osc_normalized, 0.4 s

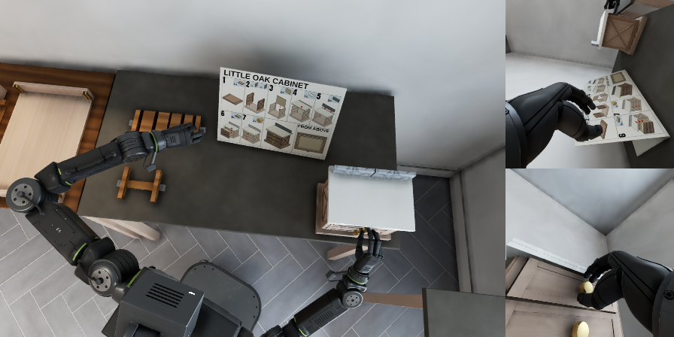R 524 -341 1051, 92 40 0, 15 -35 93, 27, tips 12 20 105, 20 59 105, 5 59 105, -8 33 55, -18 33 50. L 519 269 1121, 71 0 -71, -36 86 -35, 28, tips 13 -19 104, 20 -59 105, 5 -60 106, -8 -34 55, -18 -33 50. Base. Camera 212 -110 2087, 29 16 -94, 50 -87 1

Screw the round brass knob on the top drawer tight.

[0.003, -0.004, -0.008, -0.005, -0.002, -0.001, 0.54, -0.001, 0.035, 0.001, 0.000, -0.031, 0.000, -0.002, -0.027, -0.001, 0.000, 0.000, 0.000, 0.000, 0.000, 0.000, 0.000, 0.000, 0.000, 0.000, 0.000, 0.000, 0.31, 0.000, 0.000, 0.000, 0.000, 0.000, 0.000, 0.000, 0.000, 0.000, 0.000, 0.000, 0.000, 0.000, 0.000, 0.000, 0.000, 0.000, 0.000]
